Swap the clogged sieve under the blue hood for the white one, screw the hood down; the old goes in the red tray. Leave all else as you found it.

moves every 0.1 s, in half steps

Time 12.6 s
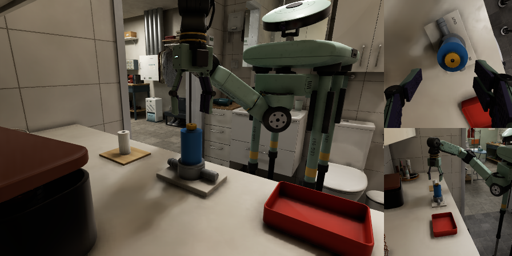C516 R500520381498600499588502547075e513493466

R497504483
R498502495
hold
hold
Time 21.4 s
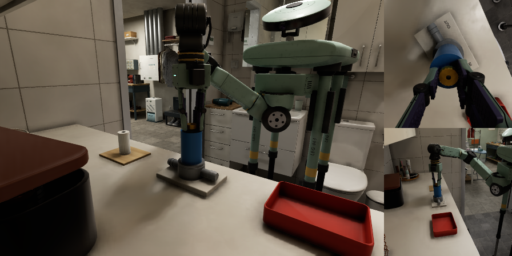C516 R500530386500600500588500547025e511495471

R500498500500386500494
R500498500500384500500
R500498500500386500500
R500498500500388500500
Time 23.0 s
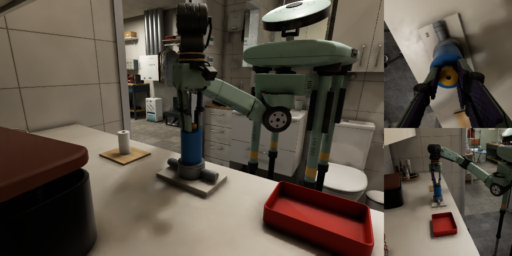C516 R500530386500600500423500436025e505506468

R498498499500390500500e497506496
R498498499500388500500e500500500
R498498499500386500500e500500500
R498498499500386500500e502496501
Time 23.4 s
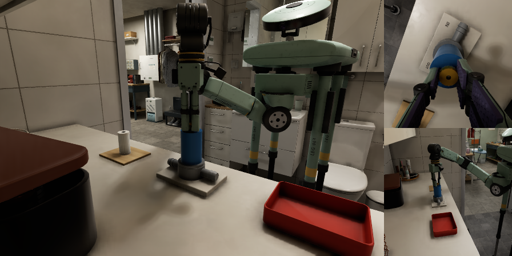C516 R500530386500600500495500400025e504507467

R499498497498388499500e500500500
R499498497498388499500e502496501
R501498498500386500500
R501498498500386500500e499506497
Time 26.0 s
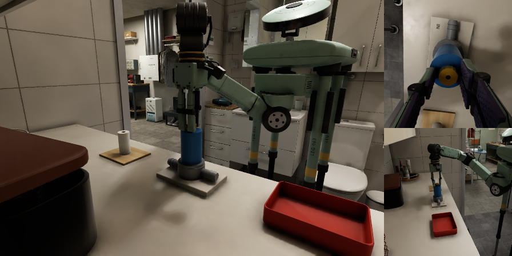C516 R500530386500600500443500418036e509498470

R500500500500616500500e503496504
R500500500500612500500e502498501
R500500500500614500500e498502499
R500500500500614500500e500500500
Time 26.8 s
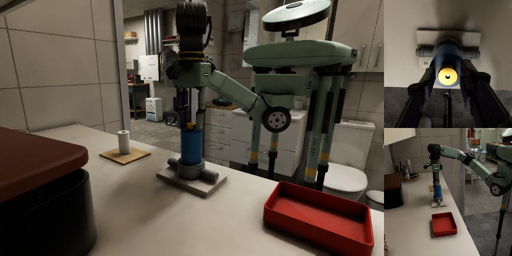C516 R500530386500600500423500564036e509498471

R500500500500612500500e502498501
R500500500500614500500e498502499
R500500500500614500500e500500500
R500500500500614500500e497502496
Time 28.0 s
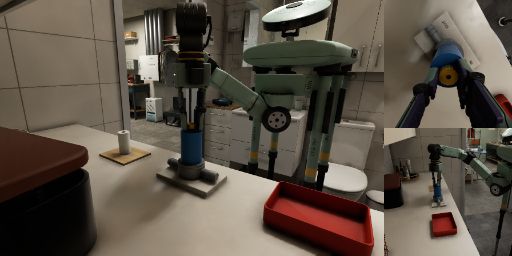C516 R500530385500600500592500538026e511495471

R502498501500394500500
R502498501500386500493
R502498501500386500500
R501498503500388500500e478540485
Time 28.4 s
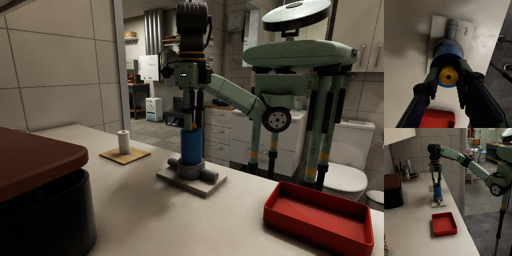C516 R500530385500600500534500594025e507502469

R501498503500386500500
R499498502500388500500e495510496
R499498502500386500500e500500500
R499498502500384500500e502496501
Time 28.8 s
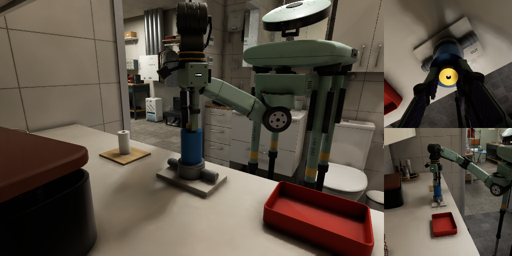C516 R500530385500600500463500593025e505506467

R499498502500388500500e500500500
R499498502500386500500e502496501
R499498502500388500500e500500500
R499498502500386500500e502496501
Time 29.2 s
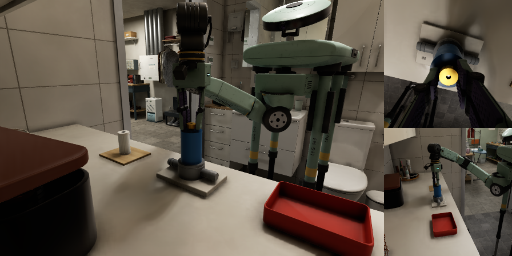C516 R501530386500600500403500526025e505506468

R498498499500384500500e500500500
R498498499500386500500e502496501
R498498499500386500500e500502500
R498498499500386500500e502498501
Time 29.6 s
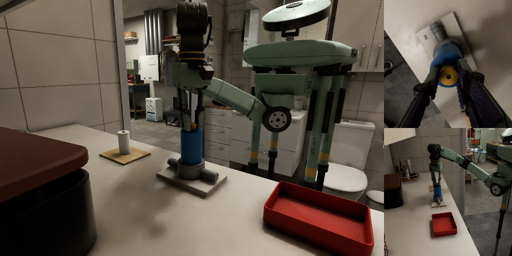C516 R500530386500600500416500445025e505506468

R498498499500386500500e500500500
R498498499498388499500e502498501
R500498500498386499500e500502500
R501498498500388500500e501498498
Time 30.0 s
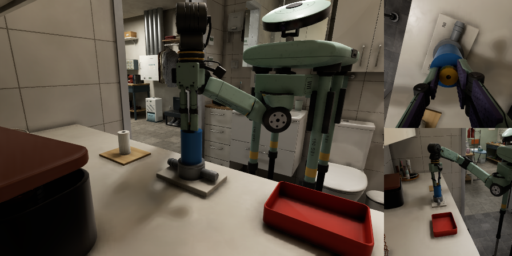C516 R500530386500600500484500401025e505506468

R501498498500386500500e499500497
R501498498498386499500e502496501
R501498498500386500500
R501498498500386500500e500500500
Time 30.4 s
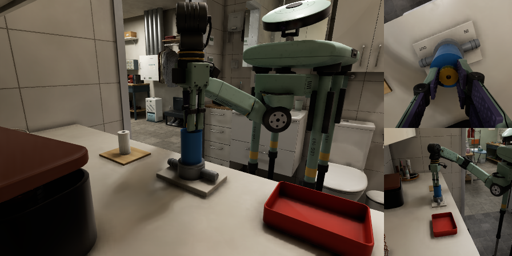C516 R500530386500600500562500421025e504507467

R501498498498388499500
R503498499498392499500e494514495
R503498499500430500500
hold
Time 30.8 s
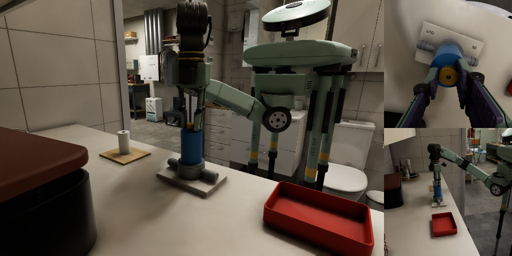C516 R500530386500600500596500471025e504508466

hold
hold
R502498501500546500511
R502498501500592500500
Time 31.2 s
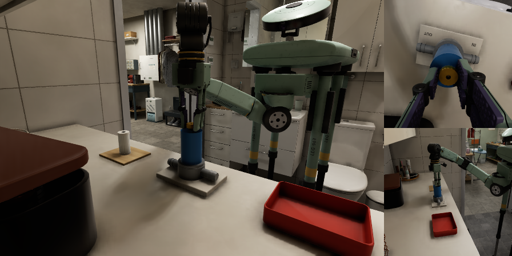C516 R500529386500600500588500452030e504508467

R502498501500612500500
R500500500499614497500
R498502499498614499500e519462516
R500500500500612500500
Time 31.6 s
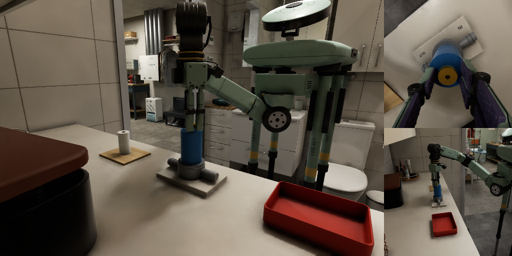C516 R500530385500600500523500403036e507501470

R502498501500614500500e513480506
R500500500500614500500
R498500499500614500500e500500500
R500498500500614500500e498502499
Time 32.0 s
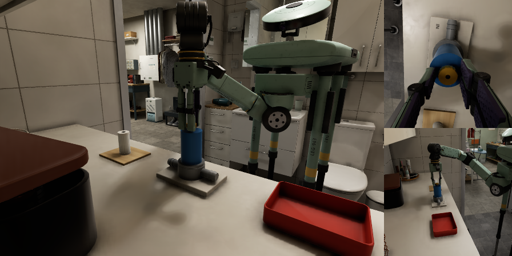C516 R500529386500600500443500418036e510497471

R500500500500612500500e497506501
R499502502500612500500e497504501
R500500500500612500500e499500502
R500500500500616500500e502498501
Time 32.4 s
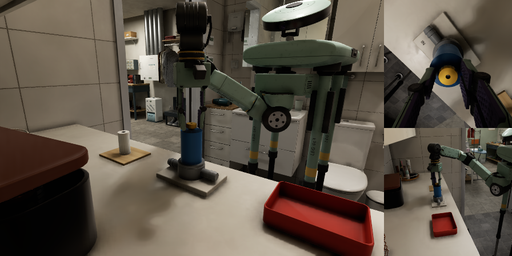C516 R500529386500600500401500486036e509498471

R500500500500614500500e504496502
R500500500500614500500e498502499
R500500500500614500500e500500500
R500500500500612500500e498502499
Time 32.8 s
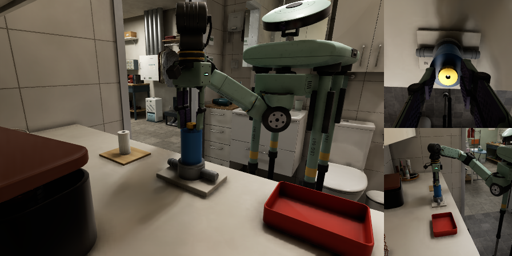C516 R500529386500600500417500556036e509497471

R500500500500612500500e496504498
R500500500500612500500e500500500
R500500500500612500500e502498501
R500500500500612500500e504494502
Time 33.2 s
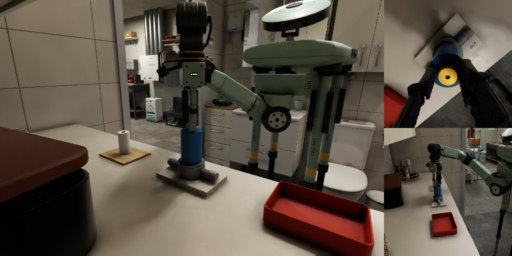C516 R500529386500600500495500600036e509498471

R500500500500614500500e498502499
R500500500500616500500e500502500
R500500500500614500500e499502497
R500500500500612500484
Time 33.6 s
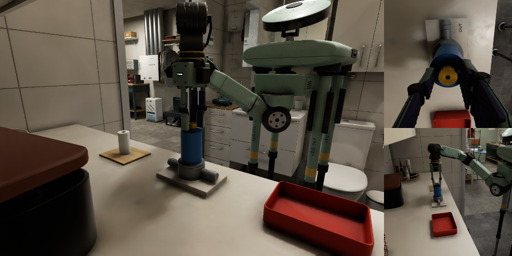C516 R500529386500600500571500570036e509498471

R500500500500612500500
R500498500500596500500e517474506
R500498500501522498500
R502500501501438498500
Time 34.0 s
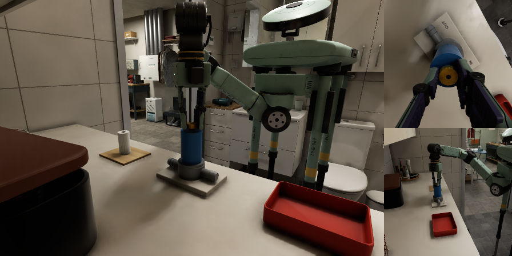C516 R500529386500600500593500538026e512494471

R502500501500394500500
R502500501498386499493
R502500501498388499504
R502500501500384500500e478542485
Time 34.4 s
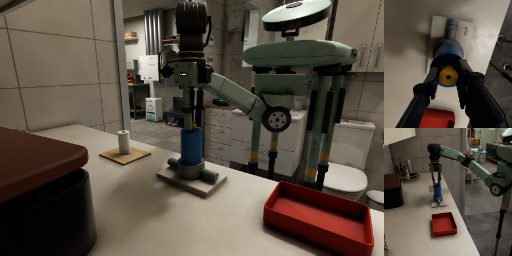C516 R500529385500600500535500594025e507501469

R502500501500386500500
R502500501500384500500e488522492
R501500503500386500500e495508497
R499500502500386500500e499500502
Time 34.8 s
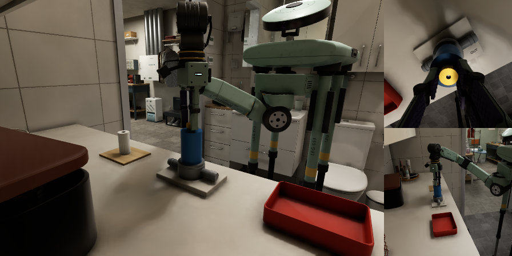C516 R500529385500600500454500589025e505506467

R499500502500388500500e500502500
R499500502500386500500e502498501
R499500502500386500500e500500500
R499500502500386500500e501498503
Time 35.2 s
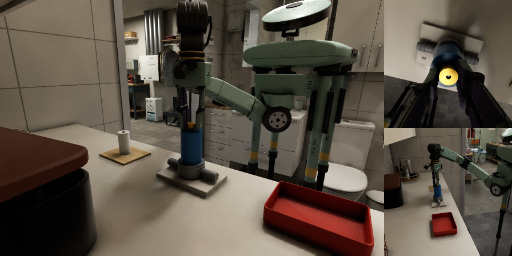C516 R500529386500600500407500536025e505506467

R499500502500386500500e500500500
R500500500500388500500e500498500
R498500499500386500500e498502499
R498500499500384500500e501498498
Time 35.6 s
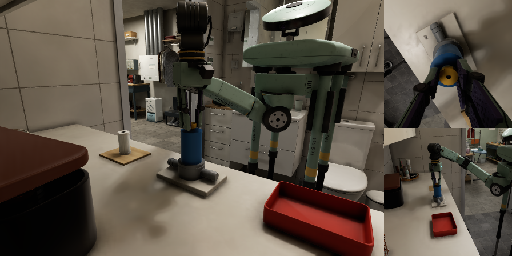C516 R500529386500600500416500445025e505506468

R498500499500388500500e501500498
R498500499500386500500e502498501
R498500499500388500500e500500500
R500500500500388500500e500498500
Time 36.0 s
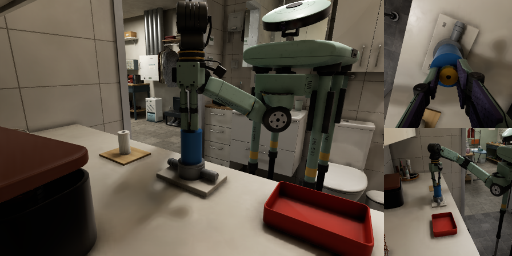C516 R500529386500600500484500401025e505506468

R500500500500386500500e498502499
R501500498500386500500e501498498
R501500498500386500500e501500498
R501500498500388500500e497506496
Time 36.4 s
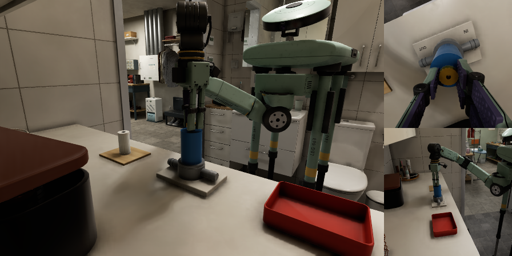C516 R500529386500600500563500422025e505506468

R501500498500388500500e499502497
R501500498500396500500
R501500498500432500500
R502500501500472500500
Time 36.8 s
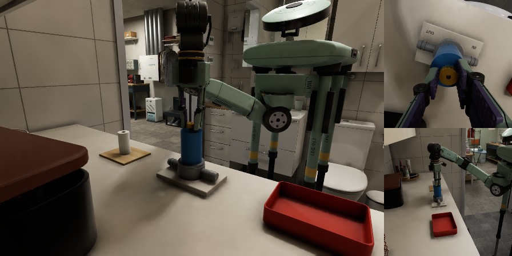C516 R500529386500600500596500471025e504508466

hold
hold
R503500499500546500510e507482508
R503500499500594500500
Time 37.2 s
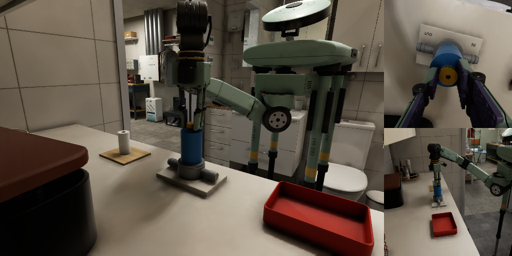C516 R500529385500600500587500451030e504507467

R500500500500614500500
R497500501500612500500
R499500502498614499500e522462515
R500500500498616499500
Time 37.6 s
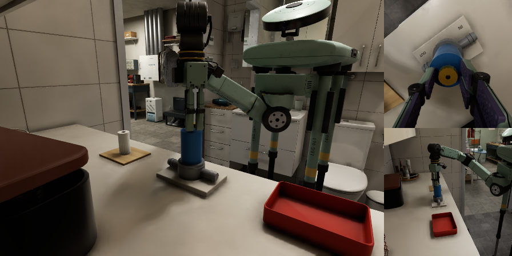C516 R500529386500600500523500403036e508499470

R500498500500614500500e511484505
R500498500501612498500e499502497
R500500500501612498500e498502499
R500500500500614500500e496504498
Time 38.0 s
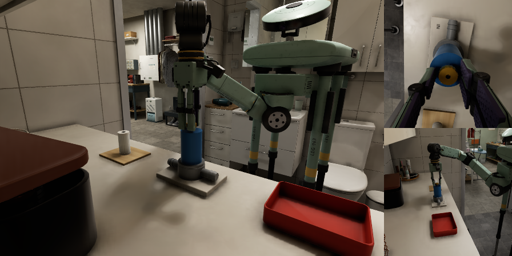C516 R500529386501600500444501417036e509497470

R500500500500614500500e499502502
R500502500500616500500e497504501
R500500500500616500500e503496504
R501500498500614500500e502498501
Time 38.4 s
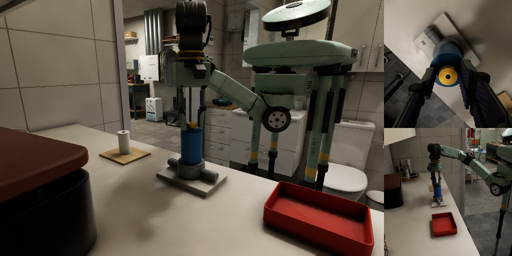C516 R500529386500600500401500486036e509497471

R500500500500614500500e498502499
R500500500500614500500e500500500
R500500500500612500500e498502499
R500500500500614500500e501500498
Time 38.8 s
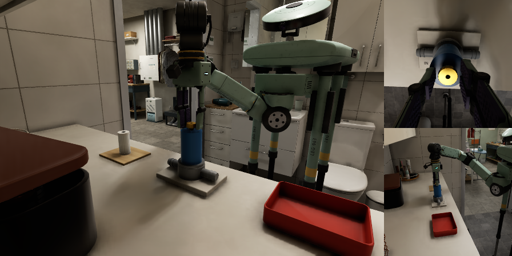C516 R500529386500600500423500564036e509498471

R500500500500614500500e499502497
R500500500500612500500e502496501
R500500500501612498500e501496498
R500500500501616498500e499502497
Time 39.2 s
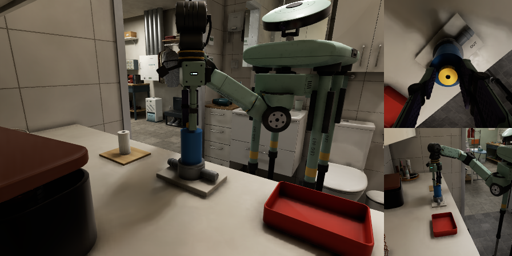C516 R500529386501600500496500600036e509497471

R500500500500614500500e500500500
R500500500502614501500e498504499
R502500501502612501500e504494502
R500500500500612500484e507488504
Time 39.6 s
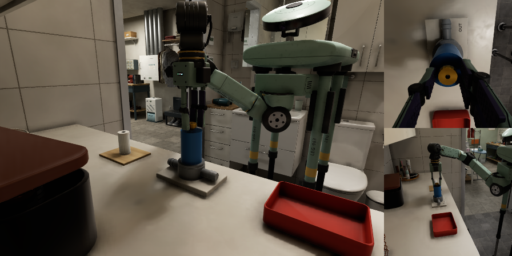C516 R500529386500600500571500571036e510497471

R500500500500614500500
R500500500500600500500e517476506
R500500500500526500500
R501498503500440500500
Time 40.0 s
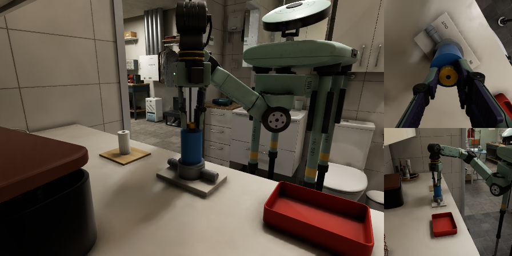C516 R500529386500600500593500537026e512494471

R502498501500398500500
R502498501500392500493
R502498501500392500500
R502498501501392498500
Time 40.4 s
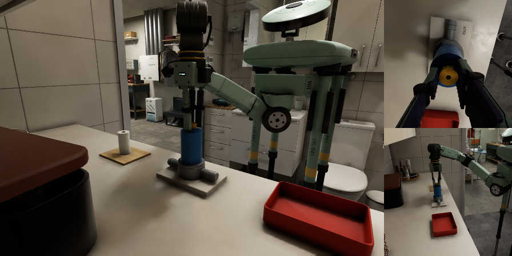C516 R500529385500600500541500591025e508501470

R502498501501390498500e478540485
R502498501500392500500
R502498501500392500500e495510496
R501498503500392500500e502498501
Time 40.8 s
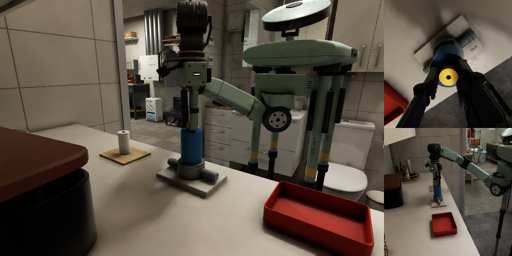C516 R500529385500600500464500593025e505506467

R501498503500392500500e504494506
R499498502500392500500
R499498502500394500500e500498500
R499498502500392500500e500500500
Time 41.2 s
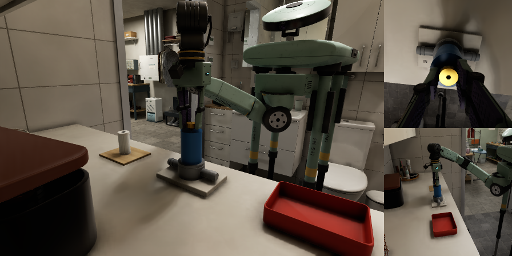C516 R500529385500600500408500540025e505506467

R499498502500392500500e505492504
R499496502500394500500
R499496502500396500500e500500500
R500496500500392500500e501498498
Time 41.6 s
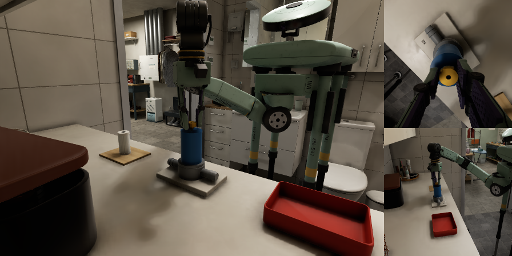C516 R500529386500600500407500464025e505506467

R500496500500392500500e504492502
R498498499500400500500e502496501
R498498499500438500500
R500500500
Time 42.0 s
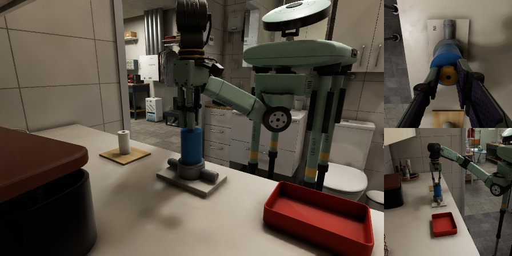C516 R500528386500600500442500419025e505506467

hold
R500500500500500500500
R500496500
R501474498
R505454494500504500500
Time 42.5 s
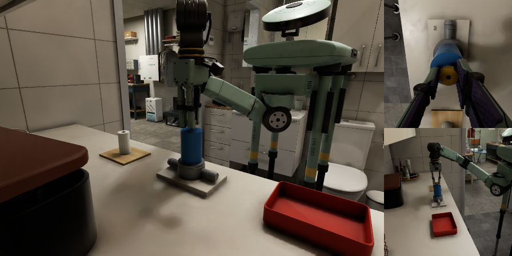C516 R500526386500600500442500419025e505505467

R525460472500516500500
R547484450500526500500
R558500437500534500500
R559508435499536502500
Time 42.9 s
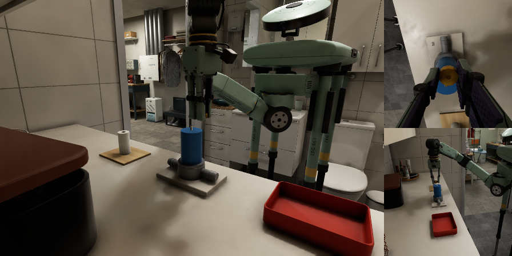C516 R508521377500600500429501429025e509499458

R551518442500536500500
R545530449498534499500
R536546458498536499500
R529560468498536499500
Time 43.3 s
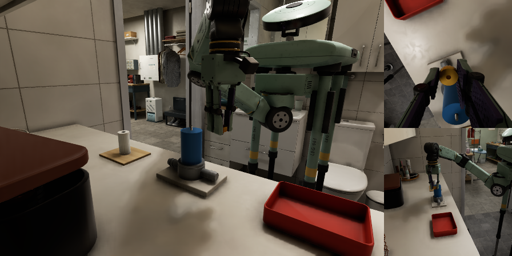C516 R518528365500600500413500450025e511498450

R524574474500536500500
R520582478500534500500
R518582482498534499500e481542489
R516582481498536499500e479548488
